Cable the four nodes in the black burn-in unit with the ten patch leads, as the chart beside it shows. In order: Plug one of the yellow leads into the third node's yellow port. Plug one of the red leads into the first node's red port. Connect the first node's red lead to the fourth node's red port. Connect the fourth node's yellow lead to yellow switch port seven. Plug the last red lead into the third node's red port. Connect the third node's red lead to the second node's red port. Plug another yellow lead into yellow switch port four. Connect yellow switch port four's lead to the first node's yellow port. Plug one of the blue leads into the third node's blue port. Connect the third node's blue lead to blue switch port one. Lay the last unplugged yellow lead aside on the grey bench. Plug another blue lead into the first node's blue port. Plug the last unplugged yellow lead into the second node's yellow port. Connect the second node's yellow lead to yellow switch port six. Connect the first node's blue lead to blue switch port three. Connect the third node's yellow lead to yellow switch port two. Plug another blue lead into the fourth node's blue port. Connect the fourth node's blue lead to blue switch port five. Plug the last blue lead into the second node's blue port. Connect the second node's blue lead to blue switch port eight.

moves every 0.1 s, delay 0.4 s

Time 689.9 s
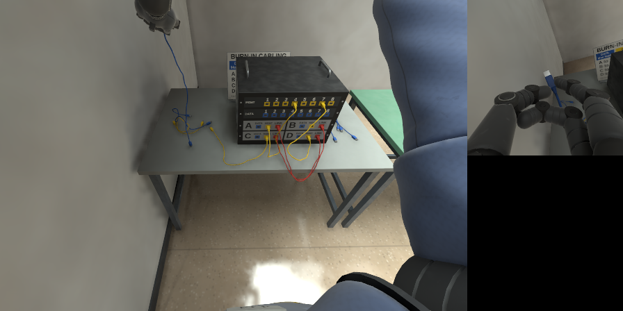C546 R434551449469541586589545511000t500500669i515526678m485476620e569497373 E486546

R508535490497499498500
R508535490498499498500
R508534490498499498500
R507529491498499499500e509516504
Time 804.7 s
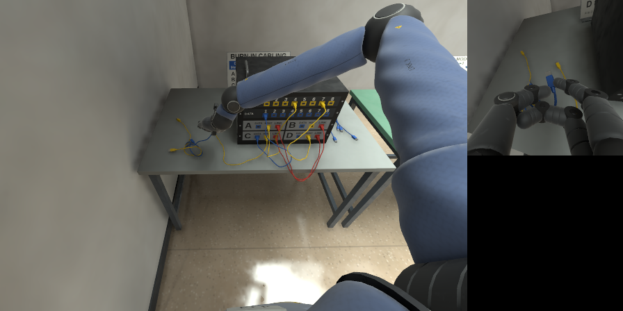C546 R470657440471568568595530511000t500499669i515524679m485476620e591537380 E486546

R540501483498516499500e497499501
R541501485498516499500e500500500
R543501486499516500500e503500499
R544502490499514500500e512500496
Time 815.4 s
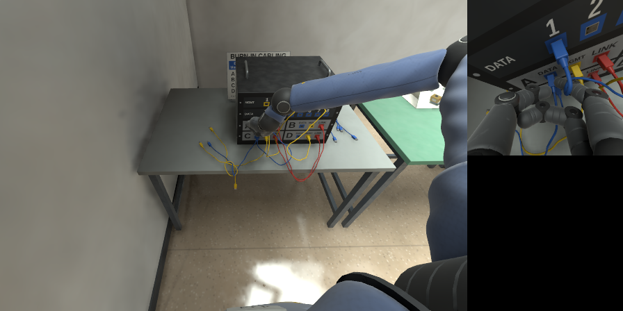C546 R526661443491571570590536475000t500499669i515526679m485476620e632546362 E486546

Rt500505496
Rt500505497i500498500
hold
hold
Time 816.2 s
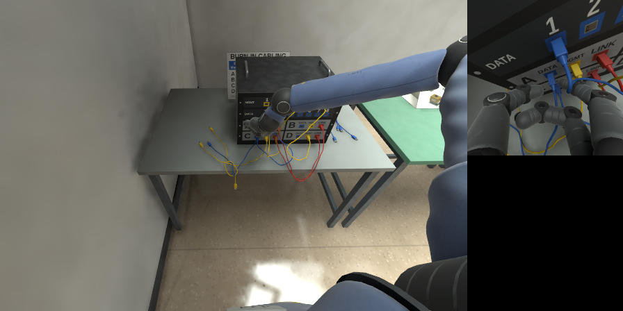C546 R526661443491571570590536475000t500486669i515535678m485475619e632546362 E486546

R494486455e502494497
R492485454e497492500
R491482455e492489504
R490478457e488483505
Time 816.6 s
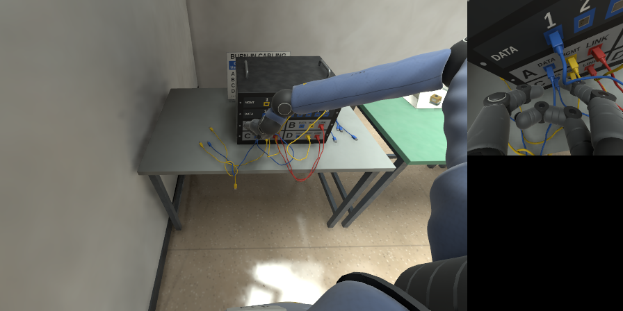C546 R526659435490571570590536475000t500487669i515534678m485475619e633546361 E486546

R490474460e483479508
R491474464500500499500e481479509
R493478473e484482507
R494483481e486485506
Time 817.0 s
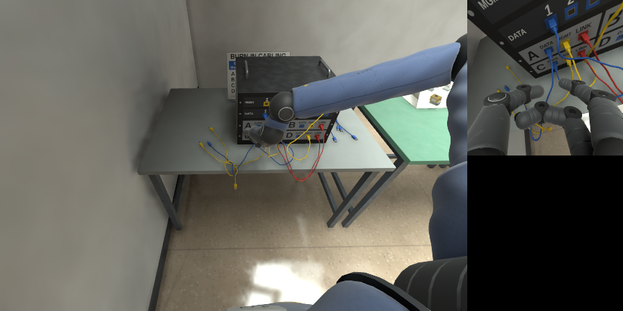C546 R523653417490571570590537476000t500487669i515534678m485475619e632542361 E486546

R497491490
R498496496
hold
hold
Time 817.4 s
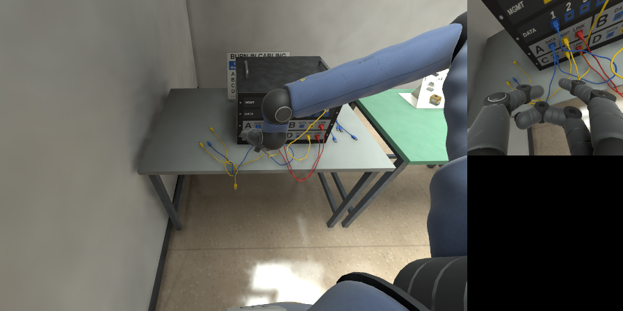C546 R520643403489570570590537477000t500487669i515534678m485475619e626533365 E486546

Rt500491500i500496500
hold
hold
hold
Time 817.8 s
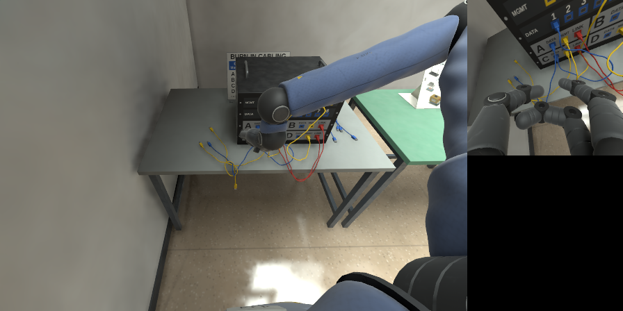C546 R520641400490571570590536476000t500487669i515534678m485475619e622530366 E486546

hold
hold
hold
hold
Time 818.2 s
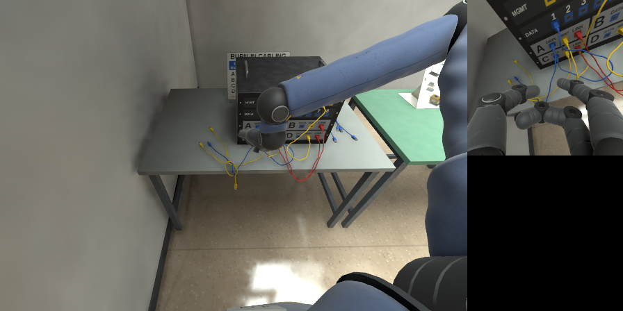C546 R520641400491571570590536476002t500479669i515531678m485475619e622530366 E486546

hold
hold
hold
R498499498
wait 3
R495498493499502503500
R491498489498504506500
R493498491495507512500
R497499496493511518500
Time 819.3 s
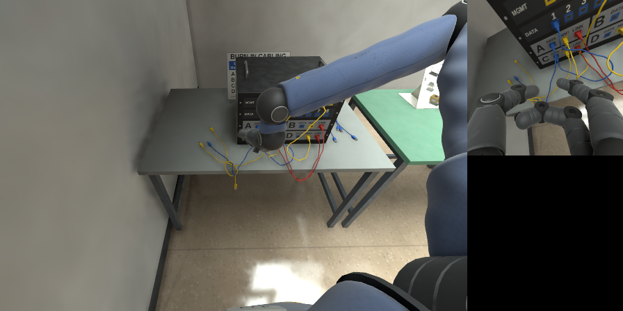C546 R520641400491571570590536476002t500478669i515530678m485475619e621530366 E486546

R499501496490514522500e549520472
R498504494488515524500e544519473
R495507492487515525500
R494509491488515526500
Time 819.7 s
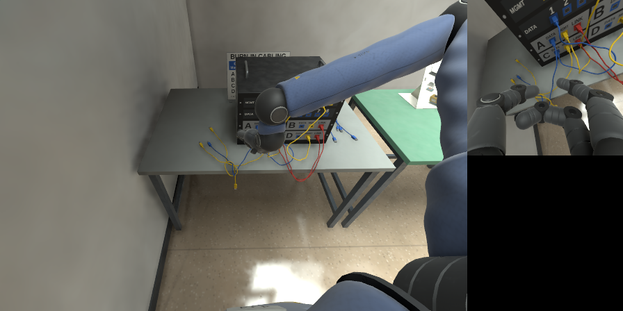C546 R518641397488572568585543469003t500478669i515530678m485475619e623531366 E486546

R493510490490516526500
R494512488490516526500
R492514486490516525500e533531473
R492515485489517525500e528527474
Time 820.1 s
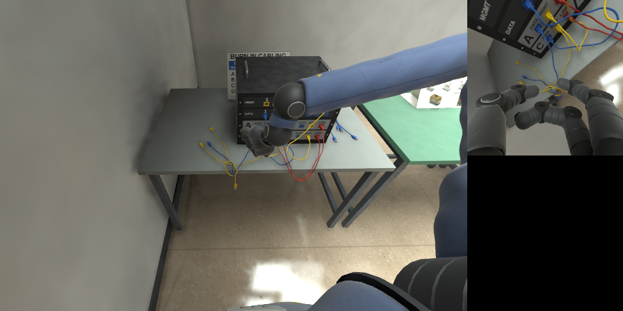C546 R516643395478577559557560444003t500478669i515530678m485475619e637538357 E486546

R490517484488517524500
R489519483487517524500
R489521480486518523500
R489522477486519522500
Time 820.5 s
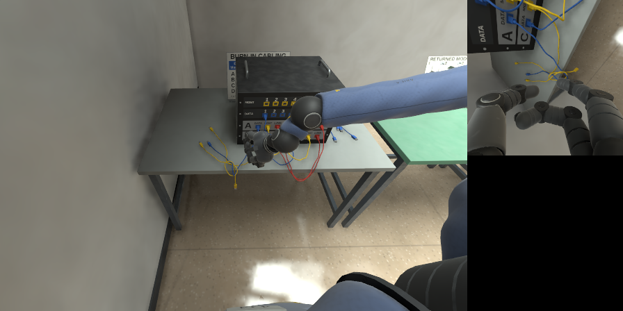C546 R513649391464575555518564425003t500478669i515530678m485475619e649550348 E486546

R489524474486519521500e507526489
R489527474486520520500
R492534480487522518500
R495543487487524516500
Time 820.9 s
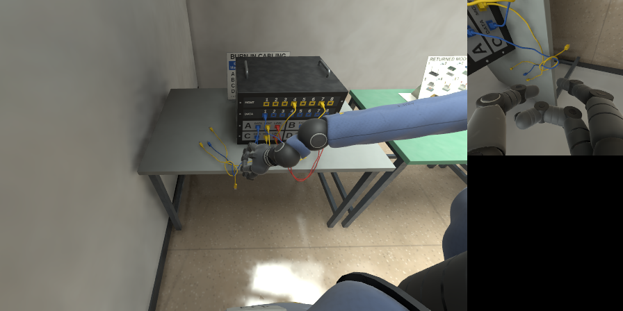C546 R508658384454572552477547415003t500478669i515530678m485475619e655561343 E486546

R498547494488525515500
R499547497489525515500e490540498
R499544497490526515500e487540499
R499540498491526515500e486542497
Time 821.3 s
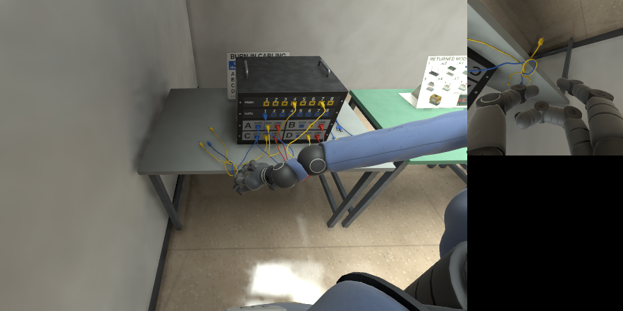C546 R504669375450569552442518421003t500478669i515530678m485475619e655572342 E486546

R498541498493527514500e483548496
R499541498494528514500e478552496
R498542498495529513500e472554497
R499542501496529512500e468554497
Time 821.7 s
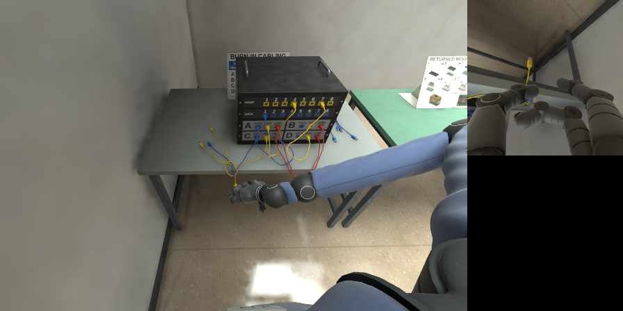C546 R503690373456569558416491447003t500478669i515530678m485475619e649590342 E486546

R499536513498525510500
R499528526499519507500
R499515530500511504500
R500504526e501500499
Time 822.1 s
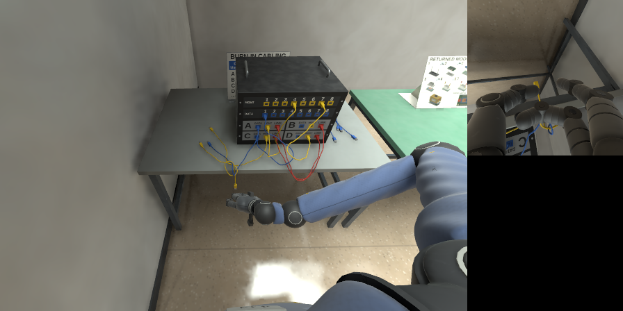C546 R503707373468568566406468487003t500478669i515530678m485475619e640610342 E486546

R501499514500501500500
hold
hold
R499498499
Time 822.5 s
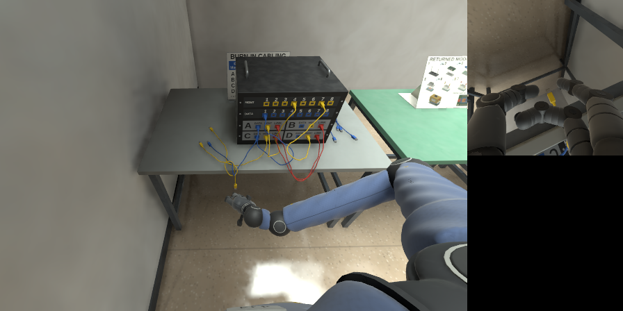C546 R504720382479567571410458514003t500478669i515530678m485475619e632623340 E486546

hold
R499498500
R499496505500499500500
R499492511501498500500
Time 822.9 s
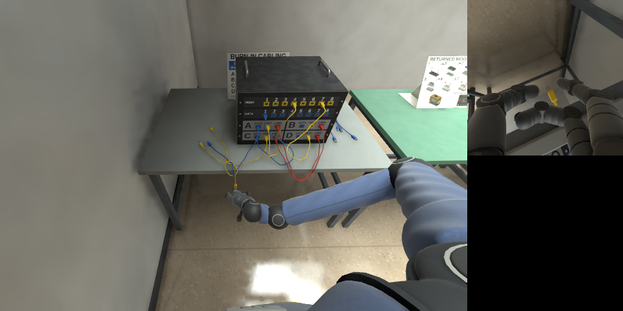C546 R504720386480567571410458515003t500478669i515530678m485475619e633622340 E486546

R499490514501498500500
R500491513500498500500
R500494508
hold
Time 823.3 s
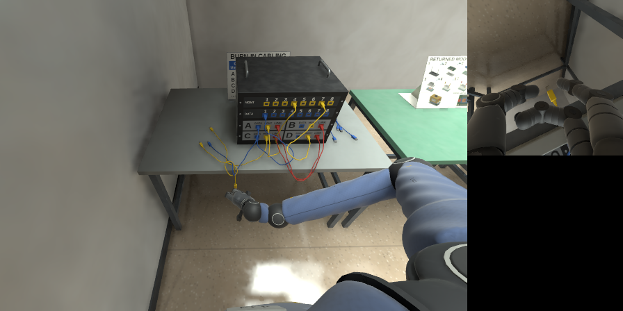C546 R504719387480567571410458514003t500478669i515530678m485475619e633622340 E486546

hold
hold
R500499505500499500500
R500499512500498500500e503494501
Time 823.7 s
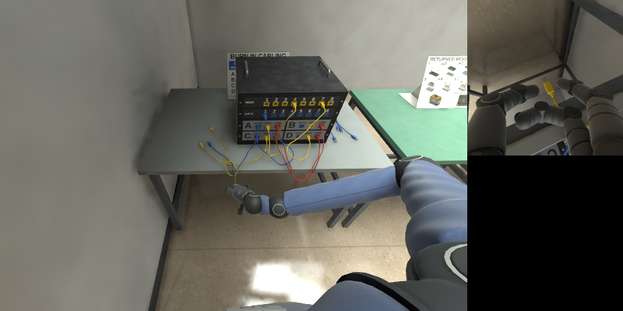C546 R504717393478567571410458512003t500478669i515530678m485475619e635620340 E486546

R500499516e503493502
R500499515500499501500e503495501
R500498508500499501500
R500498502
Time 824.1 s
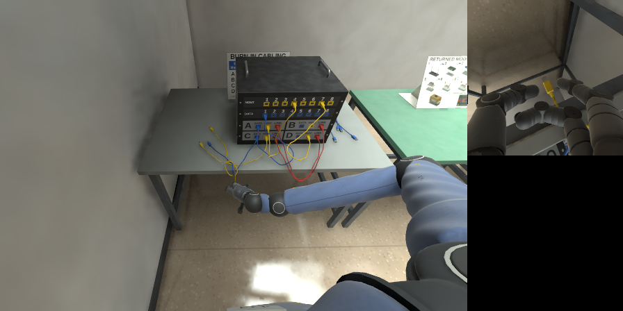C546 R503716394477567571410458511003t500478669i515530678m485475619e636620340 E486546

hold
hold
hold
hold
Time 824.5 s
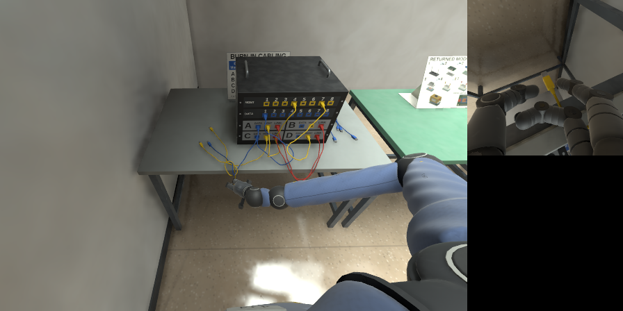C546 R504717399475567570410457509003t500478669i515530678m485475619e636618340 E486546

R500499500
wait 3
Rt500516499i500489500
Ri500482494
Rt500516498i500481494
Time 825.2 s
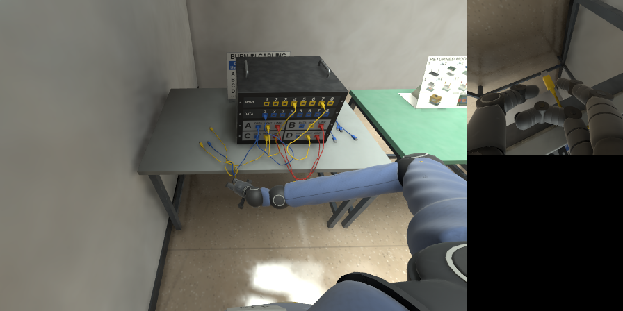C546 R504717400475567570410457509003t500478669i515530678m485475619e636618340 E486546

Rt500511498i500482493
Rt500518492i500482492
Rt500522489
Rt500522488
Rt500521488
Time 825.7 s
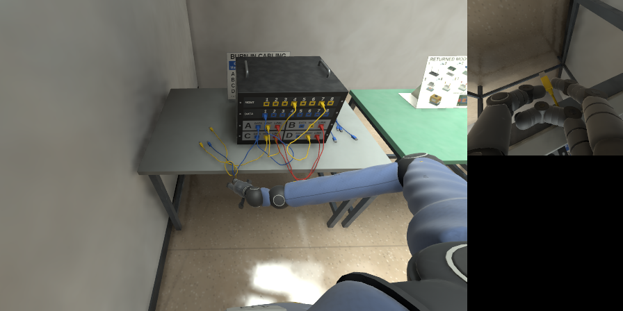C546 R504717400475567570410457509000t500491669i515519675m485475619e636617340 E486546

hold
Rt500518489
hold
hold
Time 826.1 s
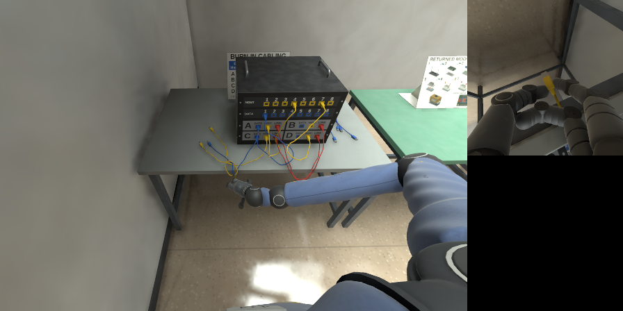C546 R504717400475567570410457509000t500496669i515523676m485475619e636617340 E486546

hold
hold
hold
hold
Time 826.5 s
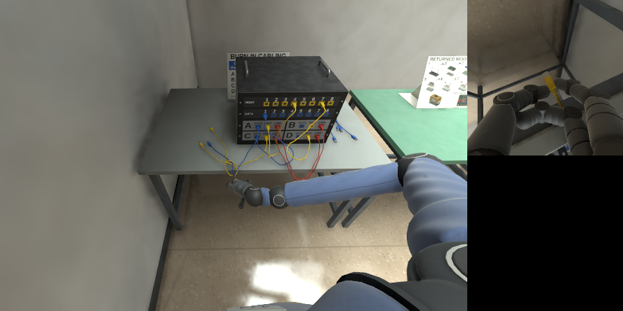C546 R504717400475567570410457509000t500498669i515524676m485475619e636617340 E486546

hold
hold
hold
hold
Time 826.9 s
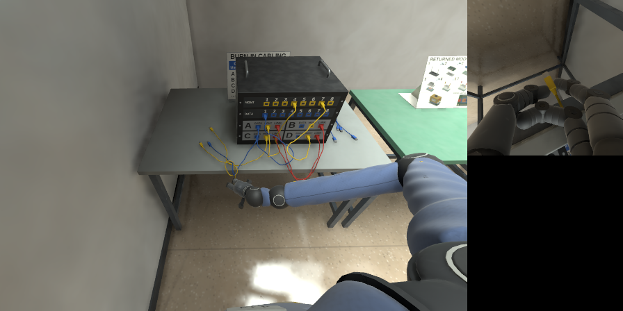C546 R504717400475567570410457509000t500498669i515524676m485475619e636617340 E486546

hold
hold
hold
hold
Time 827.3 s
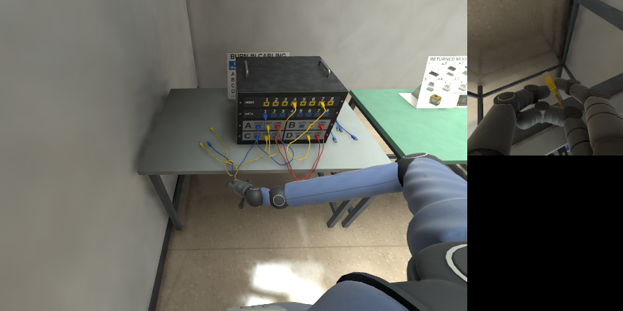C546 R504717400475567570410457509000t500499669i515524676m485476619e636617340 E486546

hold
hold
hold
hold
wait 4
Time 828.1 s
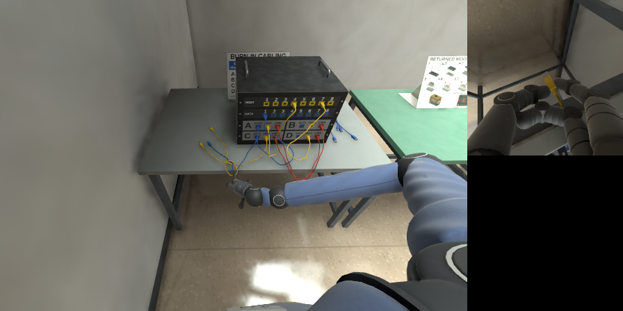C546 R504717400475567570410457509000t500499669i515524676m485476619e636617340 E486546

hold
hold
hold
hold
hold
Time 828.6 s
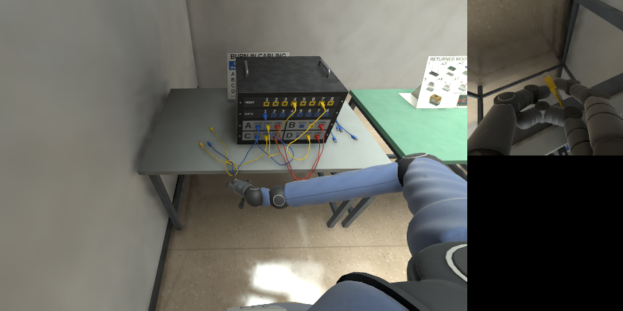C546 R504717400475567570410457509000t500499669i515524676m485476619e636617340 E486546

hold
hold
hold
hold
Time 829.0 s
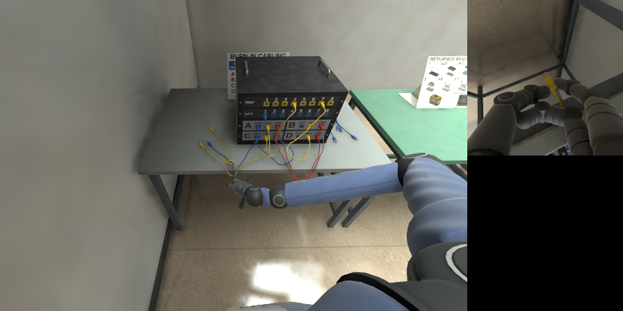C546 R504717400475567570410457509000t500499669i515524676m485476619e636617340 E486546

hold
R500500498500500499500
R501507495499500498500
R503515490497500496500
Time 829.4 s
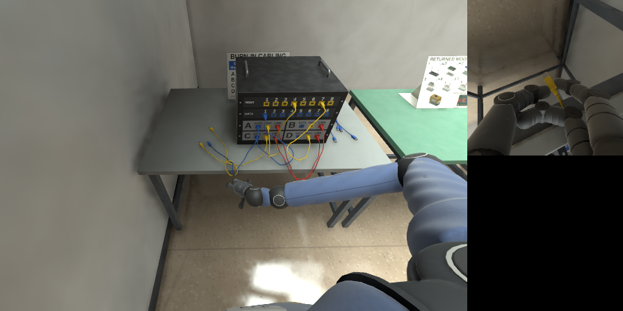C546 R504717400475567570410457509000t500499669i515524676m485476619e636617340 E486546

R505522486496500494500
R506527483495501492500
R508529482495501492500e492512498
R509528484496501492500e493511498
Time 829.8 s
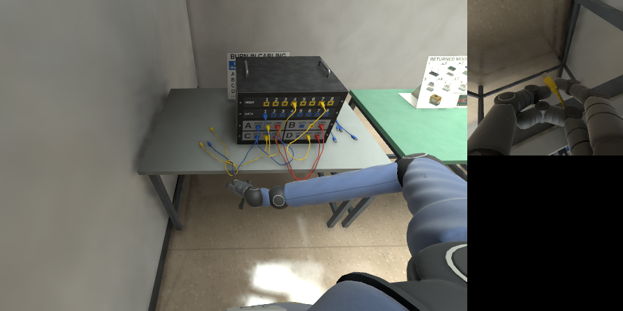C546 R504718399476568569410458510000t500500668i515525676m485476620e636618340 E486546

R511528484496501492500e494513495
R513528484496501491500e495514493
R517526486496500491500e497512493
R519525487497500491500
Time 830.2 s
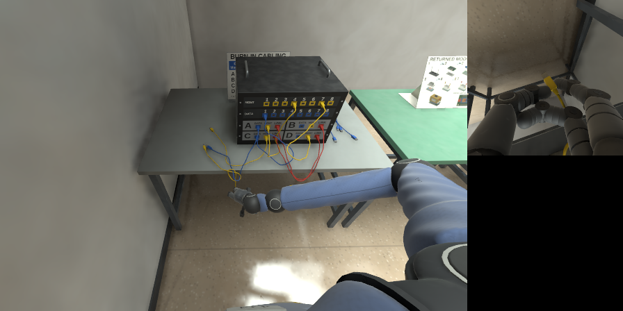C546 R506728394483574566406467512000t500500668i515525676m485476620e633623339 E486546

R521526487498501492500
R522524488498501492500
R524522490499501492500
R524522490499500492500
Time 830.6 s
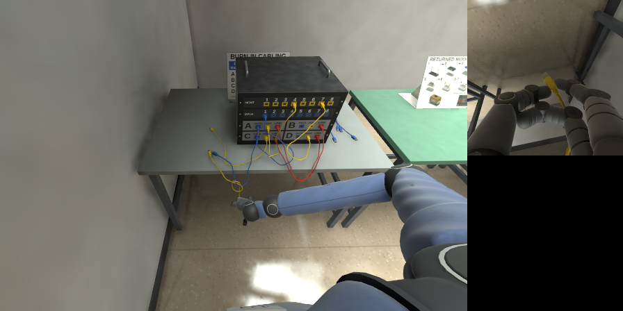C546 R513742387493579561403481515000t500500668i515525676m485476620e631627338 E486546

R524523490499500491500
R525522490500501491500
R524521490500501492500e496503501
R526522490500500492500e496502501
